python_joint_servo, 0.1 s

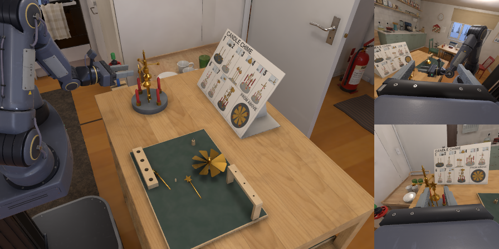R joints -63 49 -11 122 -128 62 -21, 457 68 230, 96 16 -21, 15 -99 -5, 36. L joints -39 -32 -65 102 38 92 92, 282 293 459, 35 -93 -9, -92 -36 12, 110. Torso joints 576. Base. Camera 245 -930 827, 31 68 -66, 90 -43 -1
right.servo_j([-1.092, 0.855, -0.198, 2.129, -2.227, 1.091, -0.368])
right.gripper.move(0.036)
left.servo_j([-0.677, -0.555, -1.138, 1.782, 0.670, 1.607, 1.598])
left.gripper.move(0.110)
torso.move(0.576)
base.move(0.000, 0.000, 0.000)

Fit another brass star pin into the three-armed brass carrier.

right.servo_j([-1.095, 0.873, -0.171, 2.054, -1.912, 1.134, -0.384])
left.servo_j([-0.680, -0.553, -1.141, 1.782, 0.670, 1.606, 1.597])
